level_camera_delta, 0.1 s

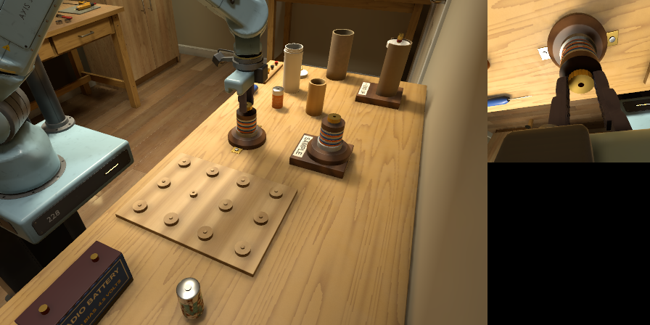R 6 369 691, 1 100 0, -45 1 -89, 26. Camera 473, -1 63 78, 100 2 0

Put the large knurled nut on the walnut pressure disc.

R500500500500502500490
